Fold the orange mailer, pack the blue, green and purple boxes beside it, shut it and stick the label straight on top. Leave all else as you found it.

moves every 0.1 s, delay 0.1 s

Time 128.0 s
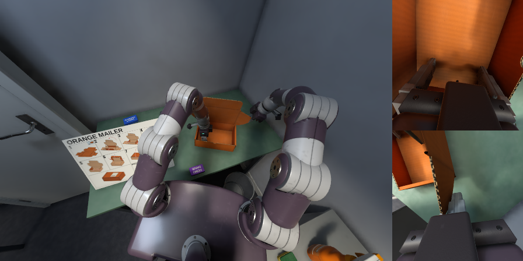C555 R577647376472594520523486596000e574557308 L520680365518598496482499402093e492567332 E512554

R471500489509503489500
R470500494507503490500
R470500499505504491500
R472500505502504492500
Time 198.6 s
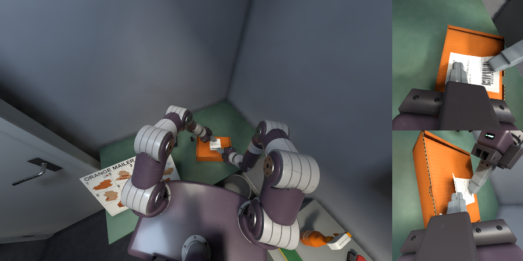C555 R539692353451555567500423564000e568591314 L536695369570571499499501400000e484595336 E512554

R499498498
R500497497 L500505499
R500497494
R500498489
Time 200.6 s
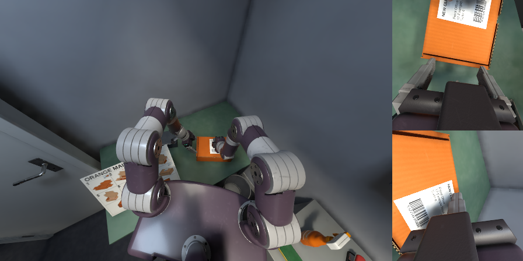C555 R536692374492564577501423564000e543587315 L501698359547589500498500400094e470582333 E512554

R502514505500507493500 L500510498
R501511500 L501509498
L501508498
R501503499
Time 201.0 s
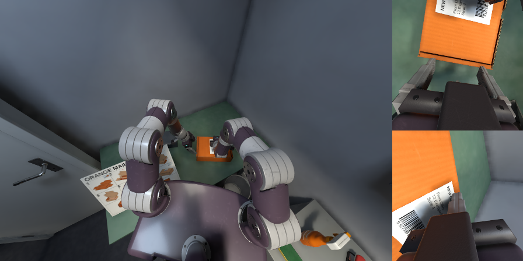C555 R536696376500564577500423564000e540591317 L501700359546589499499500400093e471584334 E512554

hold
hold
R500503498
R500502497
R500502492
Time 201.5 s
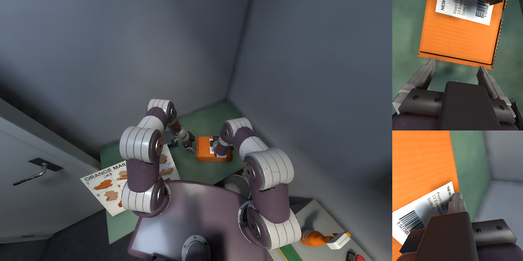C555 R536696376500563577500423563000e539592317 L501700360547588498499499400093e470584334 E512554

R500502485
R501503478
R501503474
R501503472
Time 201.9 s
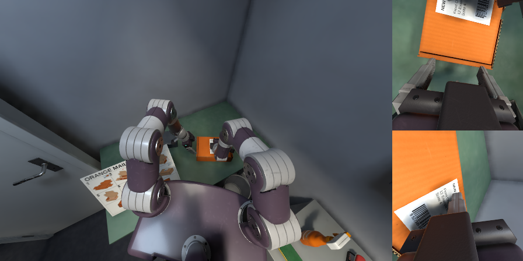C555 R536696371500563577500423563000e539591316 L501700359547588498499499400093e470584334 E512554

R500503471
R500503471
R500503470
R501503471
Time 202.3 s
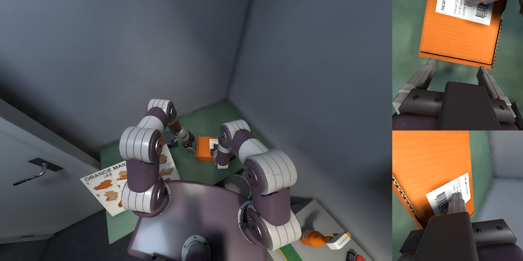C555 R536696359500563578500422563000e536591313 L501700359547588498499499400093e470584334 E512554

R500502473
R501502479
R501502488
hold
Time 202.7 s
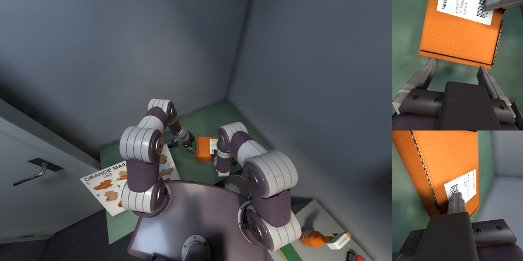C555 R536696351500563577500423563000e534591311 L501700359547588498499498400093e470584334 E512554

hold
R501488497496502501500 L500498499503500506500
R503474495493504501500 L498489499503500510500
R511464492492505501500 L497477500503500512500
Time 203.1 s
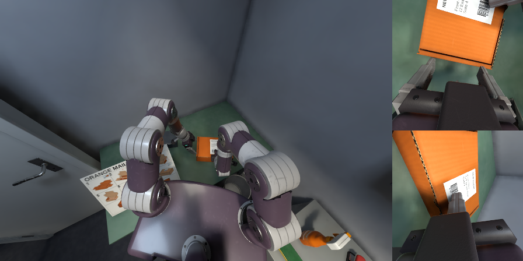C555 R536693350501566575501425566000e534589310 L501699358543590498499498400094e471583333 E512554

R522465486492505501540 L495469501502501512466
R532470481492505501540 L493468504501501512500
R538478478492505501540 L490470507500500512500
R541481477492505501540 L488471509500500511500
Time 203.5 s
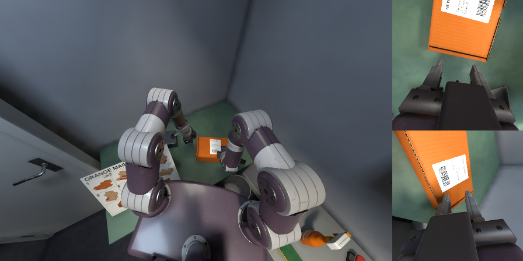C555 R548679343506575566508434574043e545567304 L497686361526597500498500400060e476567331 E512554

R541482477492505501540 L487471508500500511500
R542481476492505501522 L486470508500500512500
R540482476492505501500 L486471507500500512500
R533485479493505500500 L488476506500500511500
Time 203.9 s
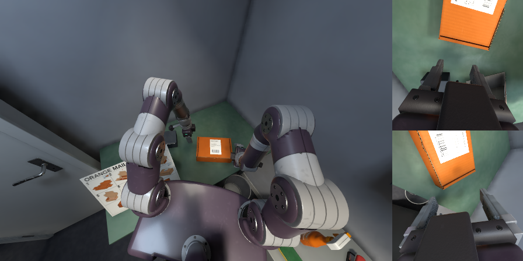C555 R565672334508582557514442581094e560555296 L492674364510599500498501400060e477558327 E512554

R525489484493505500500 L490482504500500511500
R514494492495503500500 L494490503
R505498497 L497497501500500503500
hold
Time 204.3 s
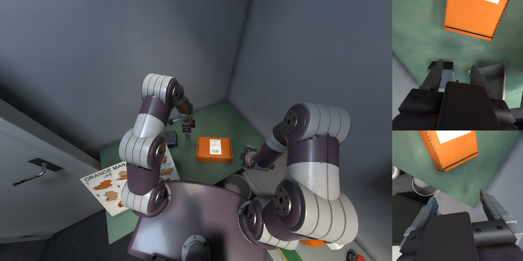C555 R571669330510585551518448584094e564551292 L489670366501600500498500400060e478556326 E512554

L499499499
B499500499
B495499492
B486498478
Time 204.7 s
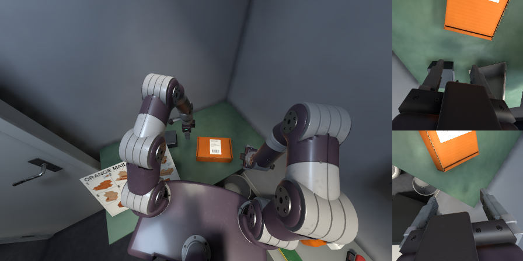C555 R571669330510586551518448584094e564551291 L489670366500600500497500400060e478556325 E512554

B475498462
B466497448
B459497438
B453497430
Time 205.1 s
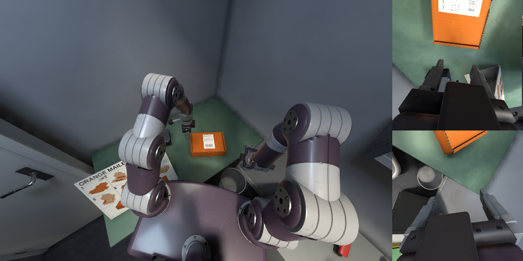C555 R571669329510585551518448584094e563551294 L489669365500600500498500400060e476555326 E512554

B451497425
B452497427
B455497431
B461497440
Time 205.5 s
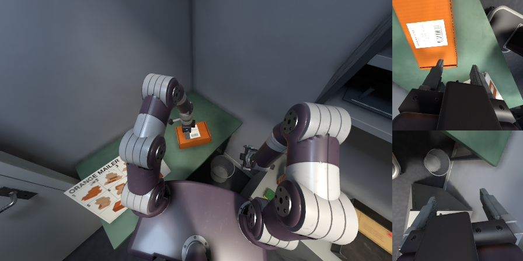C555 R571669330510585551518448584094e563551293 L489669366500600500498500400060e477556327 E512554

B468497450
B477498465
B487499481
B494498490
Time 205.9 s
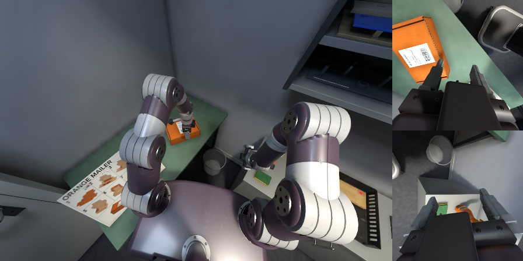C555 R571669331510585551518448583094e564551294 L489669367500600501498501400060e478556328 E512554

B491494484
B483490469
B474485453
B467482440
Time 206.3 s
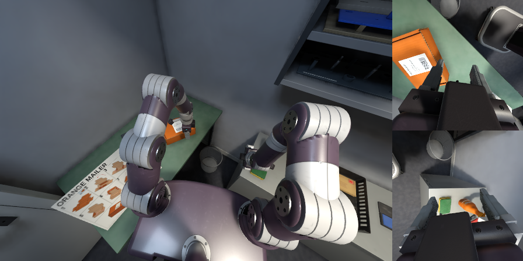C555 R572669329510586550518449584094e563551292 L490670365501600500498500400060e477556324 E512554

B462479431
B460478428
B460478428
B461480431
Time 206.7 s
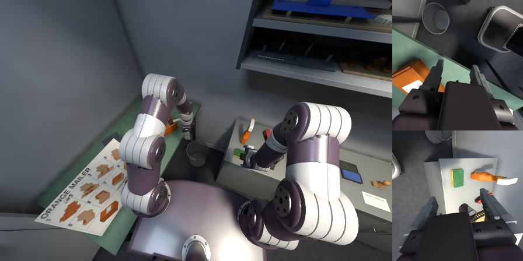C555 R571669330510585551518448584094e561551296 L489669366500600500498500400060e474555327 E512554

B466482439
B473485451
B481489465
B491495482
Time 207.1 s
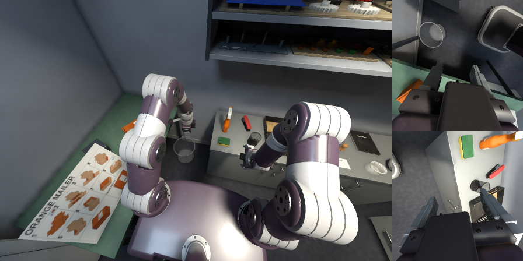C555 R571669331510585551518448583094e563551294 L489669367500600501497501400060e477556328 E512554

hold
hold
hold
hold
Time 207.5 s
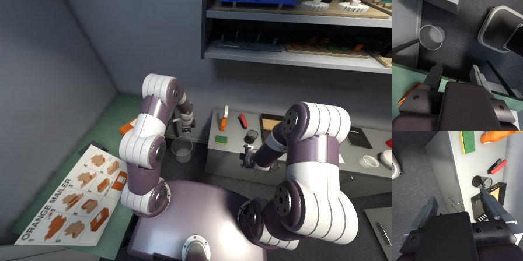C555 R572669330510586551518448584094e564551292 L489670366500600500498500400060e478556325 E512554

hold
L500499498
R500502500 L500502500
R499505501e500506501 L499505500e500506501
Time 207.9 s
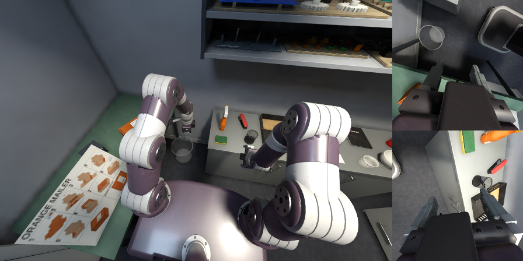C555 R571669330510585551518448584094e564551293 L489670366500600500498500400060e478556327 E512554

R499508500e500509499 L499508499e500509499
R500511498e500512498 L500511498e500513499
R500514498e500516499 L500514499e500516500
R500518499e500519500 L500518499e500519500
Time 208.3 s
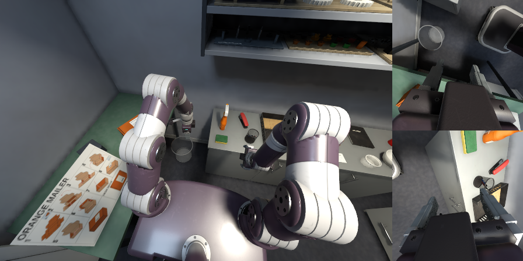C555 R572669330510586551518448584094e564550292 L489670366500600500498500400060e478555326 E512554

R500521499e500522501 L500521499e500522501
R500524499e501524503 L500524499e501524502
R499526499e501526504 L499525499e501525503
R499523499e500524503 L499523499e500523502
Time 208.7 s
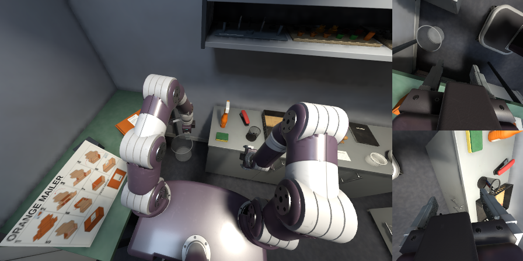C555 R571671330510585551518448584094e564552293 L489671366500600500498500400060e478557327 E512554

R500521499e500522501 L500521499e500522501
R500520499e500522501 L500521499e500522500
R500521499e500522500 L500521499e500522500
R500521499e500522500 L500521500e500522500
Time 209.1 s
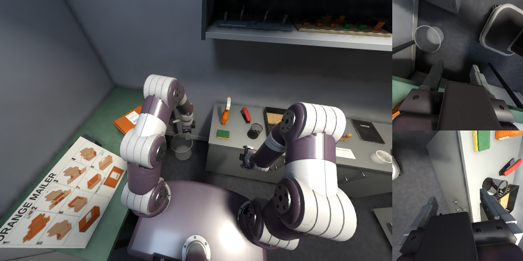C555 R571671330510585551518448584094e564553294 L489671366500600500498500400060e478557327 E512554

R500521499e500522500 L500521500e500522500
R499521499e500522501 L499521499e500522500
R499520499e500521500 L499520499e500521500
R500520499e500521499 L500519499e500521500
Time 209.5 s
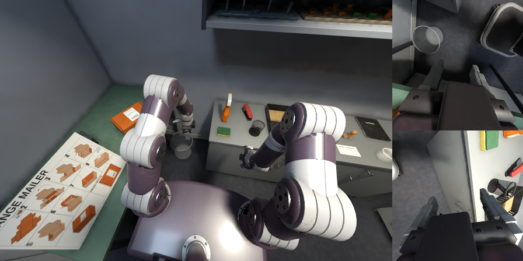C555 R571671330510585551518448584094e564553294 L489671366500600500497500400060e478557327 E512554

R500521500e500522500 L500521499e500522500
R500521500e500522500 L500521499e500522500
R500520499e500521499 L500521499e500522500
R500521499e500522500 L500521499e500522500
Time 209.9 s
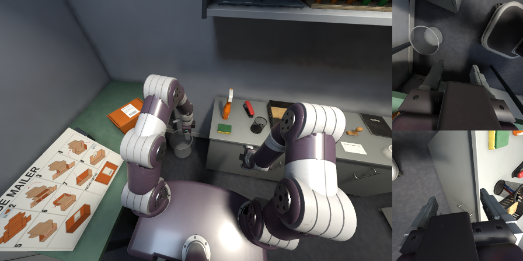C555 R571671330510585551518448584094e564552293 L489671366500600500498500400060e478557327 E512554

R499521499e500522500 L499521499e500522500
R499521499e500522500 L499521499e500522500
R500520499e500521500 L500520500e500521500
R500522499e501523502 L500521499e500522501
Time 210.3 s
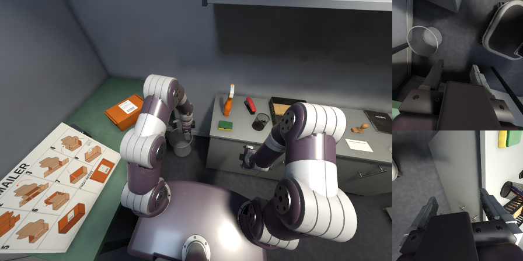C555 R571671330510585551518448584094e564551293 L489671366500600500498500400060e478556327 E512554

R500521499e500522501 L500521499e500522501
R500520500e500521500 L500520499e500521500
R500519500e500521499 L500520500e500522500
R500521499e500522500 L500521499e500522500
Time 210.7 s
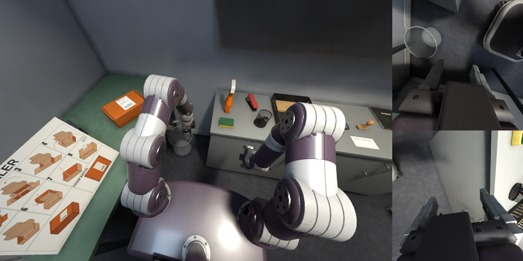C555 R571671330510586551518448584094e564552294 L489671366500600500498500400060e478556327 E512554

R500521499e500522500 L499521499e500522500
R500521499e500522501 L500521499e500522500
R499520499e500521500 L500520500e500522500
R499520499e500521500 L500520500e500522500
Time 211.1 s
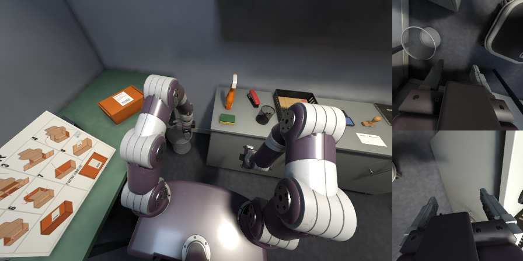C555 R571671330510585551518448584094e564553294 L489671366500600500498500400060e478557327 E512554

R500520500e500521500 L499520499e500521500
R500521499e500522500 L499521499e500522501
R500521499e500522500 L500521499e500522501
R500520499e500521500 L500520499e500521500
